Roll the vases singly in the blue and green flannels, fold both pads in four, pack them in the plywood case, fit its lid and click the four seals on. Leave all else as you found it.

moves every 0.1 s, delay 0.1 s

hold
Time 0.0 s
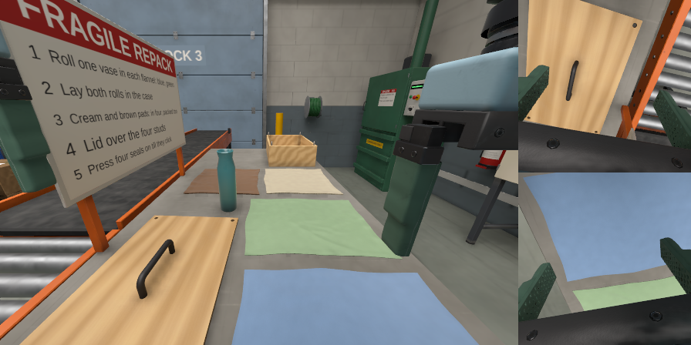C520 R545522277500600501400500499110e611505262 L440514284500600499400500500110e392482229 E500520

E500506
E500520
E500529
E500526
hold
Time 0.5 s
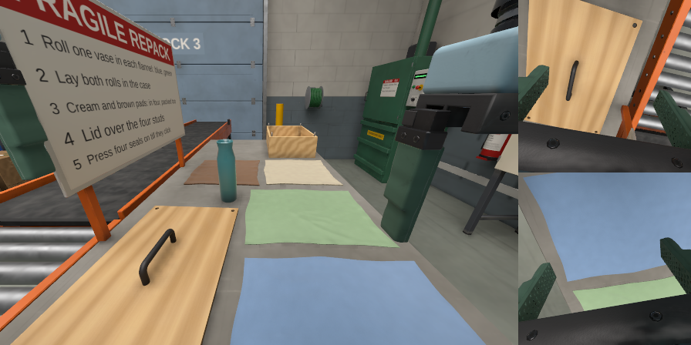C524 R545520277500600501400500499110e611503262 L439512285500600499400500500110e392480230 E500525

hold
hold
hold
hold
hold
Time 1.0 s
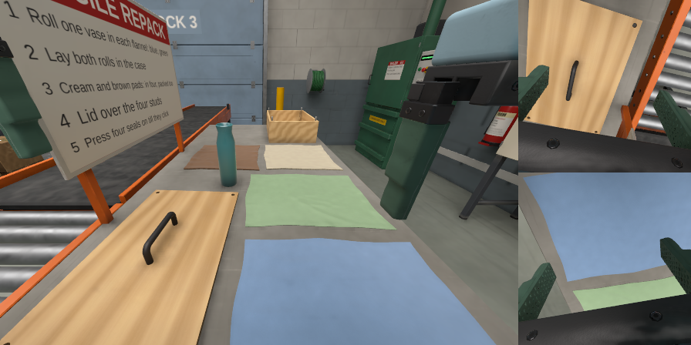C526 R545519278500600501400500499110e611502263 L439511285500600499400500500110e392479230 E500527

hold
R500497500 L500497500
R500492499e500492498 L500492499e502490496
R500487498e500486496 L500487498e503482493
R500483498501500500500e500482496 L500482498501500500500e504477493
R500479500e499479496 L500478500e505475494
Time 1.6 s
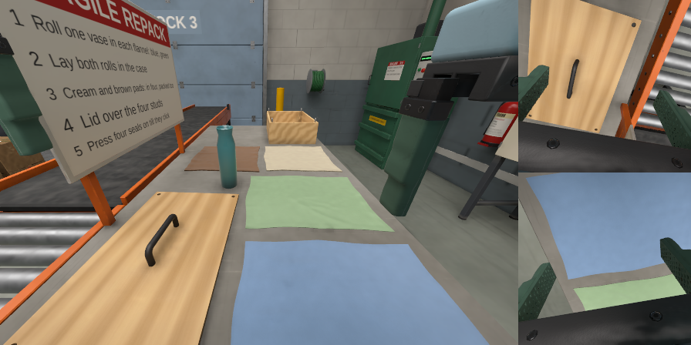C526 R545519278500600501400500499110e611502263 L439510286500600499400500500110e392479229 E500527

R500474500e498476495 L500474500e506474495
R500475500e498478496 L500476500e505476496
R500479500e499480496 L500479500e504478497
R500481501e499480496 L500481501e503479497
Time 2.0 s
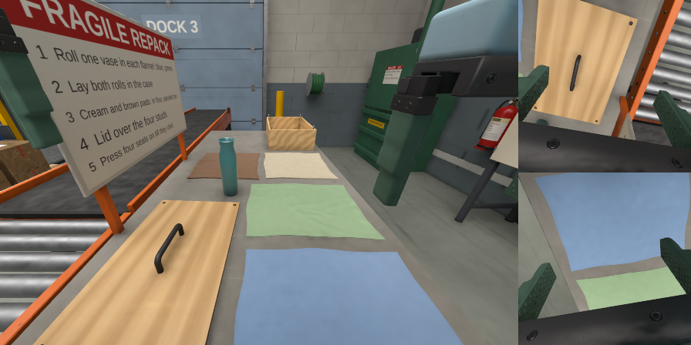C526 R545519281500600501400500499110e610502264 L439510289500600500400500500110e395478230 E500527

R500481501e499480496 L500481500e503479497
R500481500e499481497 L500481500e502479497
R500481500e500481497 L500481500e502479498
R500480500e499479496 L500480501e503479498
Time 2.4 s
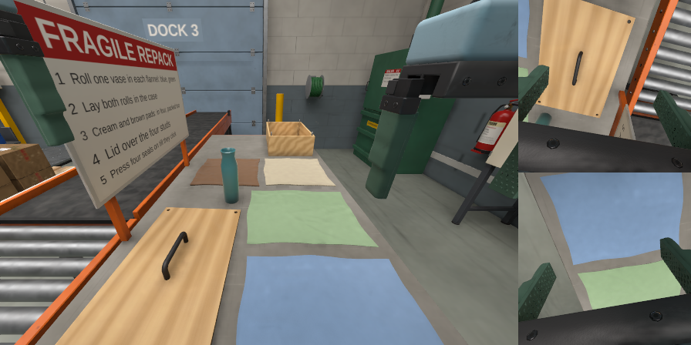C526 R545519284500600501400500499110e610503265 L439510292500600500400500500110e396477232 E500527

R500479500e499479496 L500479500e503480498
R500481500e499480497 L500481500e502480498
R500480500e499480497 L500480500e503479498
R500479501e499480497 L500479501e503479498
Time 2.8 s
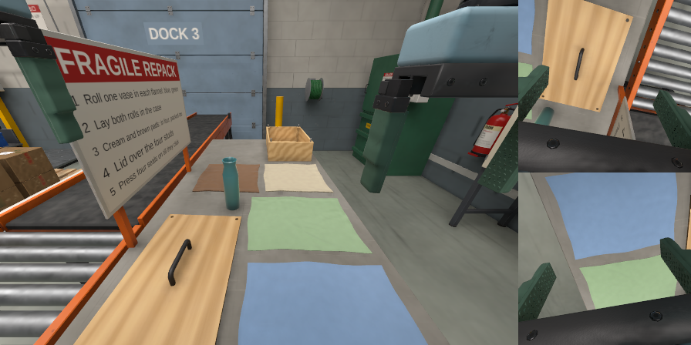C526 R545519287500600501400500499110e609503266 L439511294500600500400500500110e397478234 E500527

R500480501e499479497 L500480500e503480499
R500480500e499480496 L500481500e502480499
R500480500e499480497 L500480500e502480499
R500480500e499480497 L500480501e502480499
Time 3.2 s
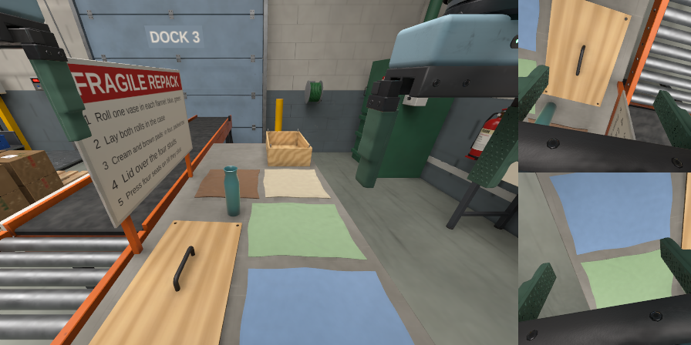C526 R545519290500600501400500499110e609502267 L440511297500600500400500500110e399476235 E500527

R500482501e500481497 L500482501e501481500
R500486501e501482497 L500486501e499483501
R500491501e501487498 L500491501e498487501
R500496501499500500500e501494500 L500496501499500500500e499493502
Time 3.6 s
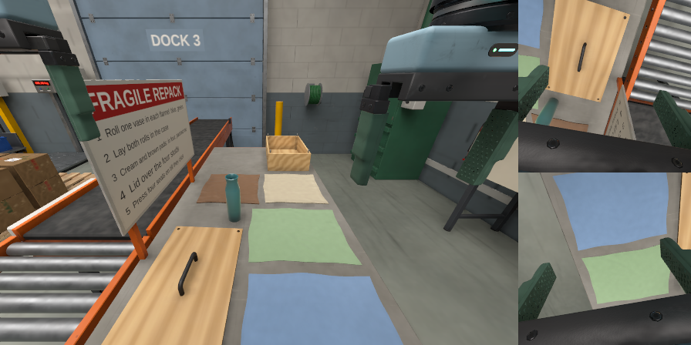C526 R545521292500600501400500499110e609503269 L440512300500600500400500500110e399478238 E500527

Le500499502
hold
hold
L500499499
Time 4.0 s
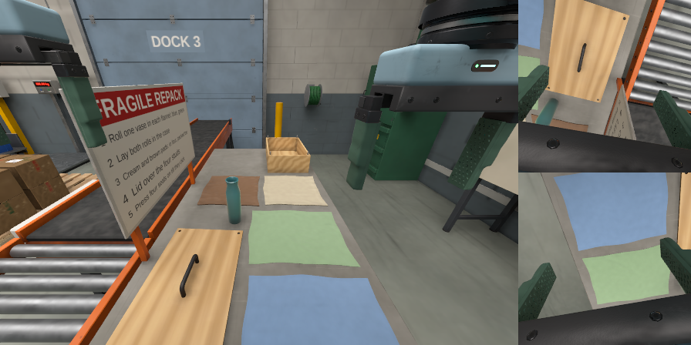C526 R545522293500600500400500499110e609504269 L439514301500600499400500500110e399479239 E500527

E500501
R500500500 E500515
E500541
E500571
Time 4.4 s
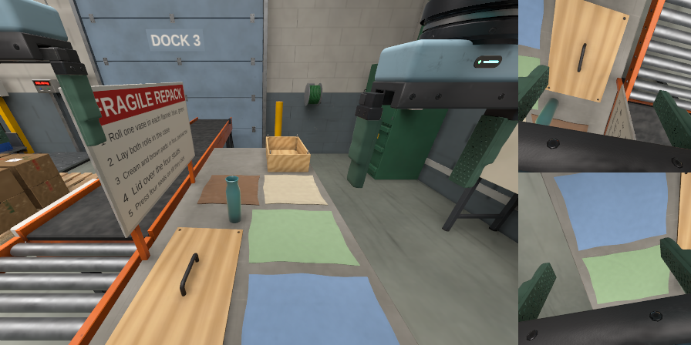C527 R545522293500600501400500499110e609504270 L440513301500600499400500500110e399479239 E500528

E500589
E500587
E500563
hold
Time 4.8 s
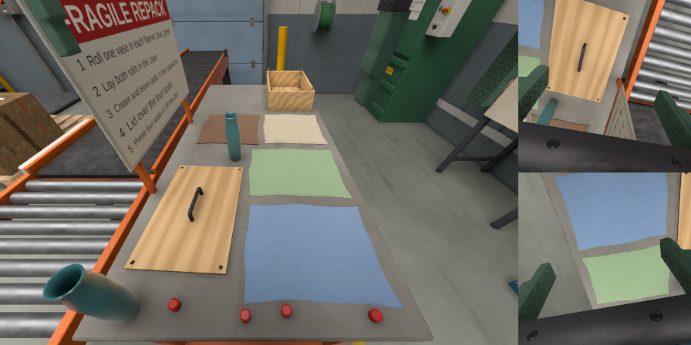C546 R544514298500600501400500499110e609496274 L439506305500600499400500500110e399471243 E500546

hold
hold
hold
hold
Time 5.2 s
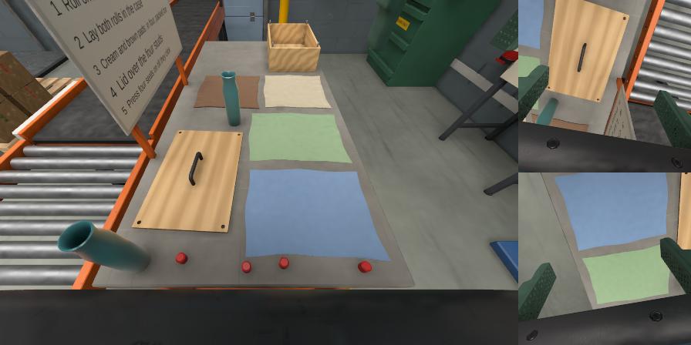C553 R544512300500600501400500499110e609494276 L439503307500600499400500500110e399469246 E500553

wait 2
E490500
E467499
E435497
E403495
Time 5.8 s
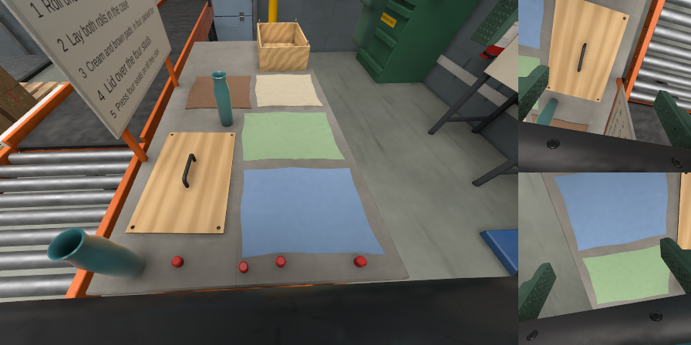C553 R536512304500600501401500487110e603494288 L431503299500600499401500488110e398469233 E493553

E376494
E359493
E352493
E357493
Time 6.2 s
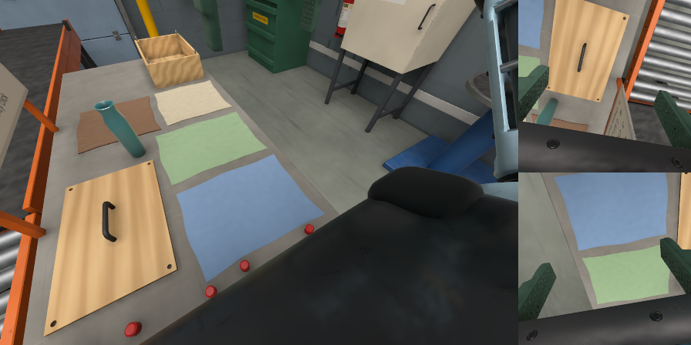C551 R497512311500600501419500442110e564494328 L407504256501600499418500442110e409469182 E465552

E374494
E401495
E435497
hold
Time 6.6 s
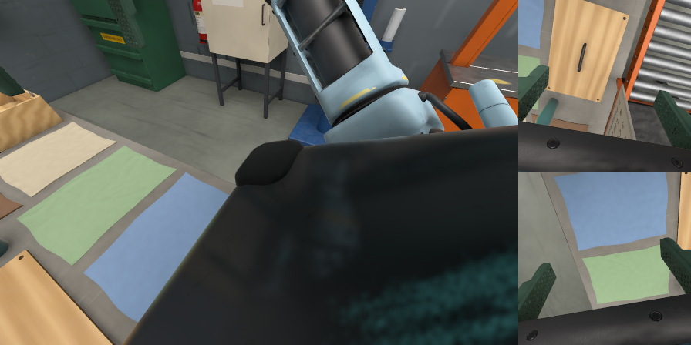C550 R458513297499600500459500409110e506495345 L408504204501600499459500409110e447470141 E434550

hold
hold
hold
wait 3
E509500
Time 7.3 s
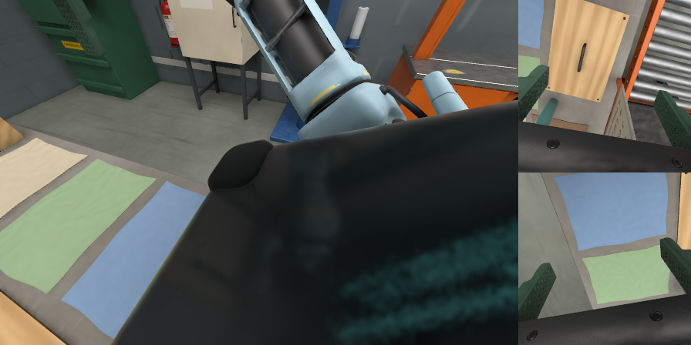C550 R453513293499600500467500406110e497495345 L410504196501600499466500406110e454470137 E430550

E530501
E561503
E594504
E622505
